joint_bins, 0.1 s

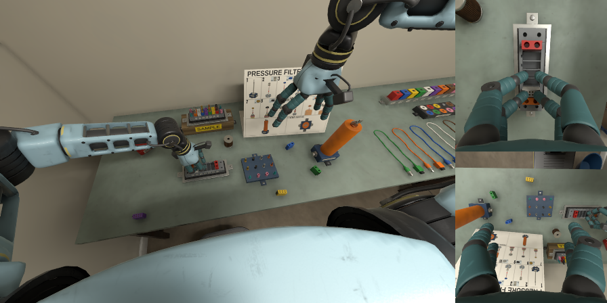R joints -15 127 31 123 -54 81 135, 370 -251 330, 0 0 -100, 0 100 0, 112, tips 19 -66 131, 19 66 131, -19 66 131, -19 -66 131. L joints 87 33 -111 106 -95 56 -107, 411 46 69, 0 -24 -97, -100 1 0, 9, tips 19 13 131, 19 -12 131, -19 -12 131, -19 12 131. Torso joints 791. Base. Head -11 58. Camera 117 -14 616, 52 -10 -85, -19 -98 0

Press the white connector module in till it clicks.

129 127 128 129 128 129 127 255 128 130 128 128 126 128 128 126 128 128 130 128 130 129 129 130 129 130 128 20 128 128 128 128 128 128 128 128 128 128 128 128 128 128 128 128 128 128
